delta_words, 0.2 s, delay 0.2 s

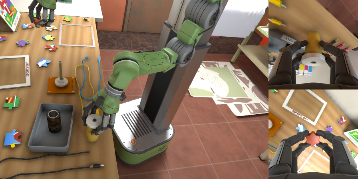R -349 512 893, -35 93 -15, -77 -19 61, 19, tips 19 -18 145, 18 16 145, -18 15 144, -18 -16 145. L -30 621 436, -31 90 -29, 68 0 -73, 29, tips 19 23 146, 18 -23 146, -18 -22 146, -18 22 146. Base. Camera 706, 13 68 72, 98 -18 0

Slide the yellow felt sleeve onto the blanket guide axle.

R right 0 tipaway 0 close 15t499512495i500482492m500484493r500517492 L left 10 up 65 away 14 tipaway 0 close 15t500487496i500519494m500518494r500481494 B500500500
